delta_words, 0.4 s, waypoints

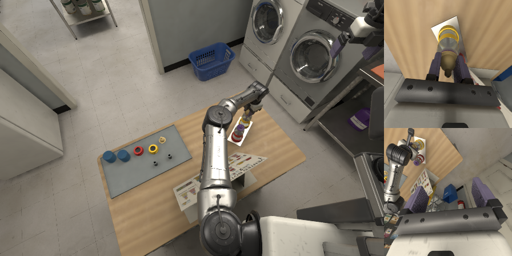R 518 418 514, 0 100 0, 99 0 -13, 94. L 294 849 581, 0 100 0, 45 0 -89, 29. Base. Camera 1002, -3 87 49, 100 4 0

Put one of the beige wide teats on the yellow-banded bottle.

R right 0 L tipaway 0 open 19 B500500500
